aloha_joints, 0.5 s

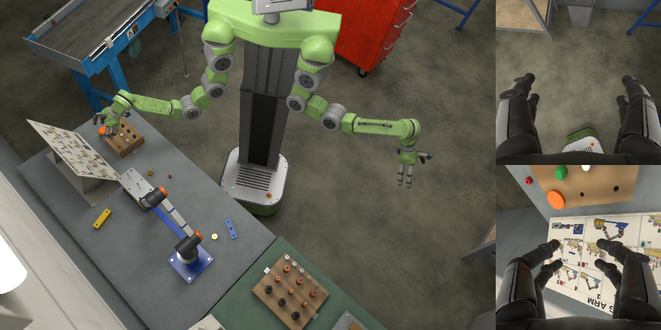R joints 58 11 23 90 139 104 38, 354 -714 196, 19 -60 -77, 69 64 -33, 55, tips 19 -35 147, 18 35 146, -18 35 147, -18 -35 147. L joints 70 -8 81 48 36 -111 120, 269 718 261, 17 47 -87, 91 -42 -5, 126, tips 18 74 147, 18 -74 147, -18 -74 147, -18 74 147. Torso joints 747. Base. Camera 1137 137 1505, -50 -9 -86, -23 97 4
[1.224, -0.139, 1.421, 0.830, 0.627, -1.936, 2.103, 1.00, 0.018, 0.074, 0.147, 0.018, -0.074, 0.147, -0.018, -0.074, 0.147, -0.018, 0.074, 0.147, 1.020, 0.192, 0.404, 1.571, 2.423, 1.808, 0.658, 0.43, 0.019, -0.035, 0.147, 0.018, 0.035, 0.146, -0.018, 0.035, 0.147, -0.018, -0.035, 0.147, 0.747, 0.000, 0.000, 0.000]

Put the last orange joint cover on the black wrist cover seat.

[1.223, -0.138, 1.420, 0.830, 0.625, -1.935, 2.103, 1.00, 0.018, 0.074, 0.147, 0.018, -0.074, 0.147, -0.018, -0.074, 0.147, -0.018, 0.074, 0.147, 1.164, 0.353, 0.195, 1.356, 2.521, 1.465, 1.382, 0.44, 0.019, -0.035, 0.147, 0.018, 0.036, 0.146, -0.018, 0.035, 0.147, -0.018, -0.035, 0.147, 0.747, 0.000, 0.000, 0.000]
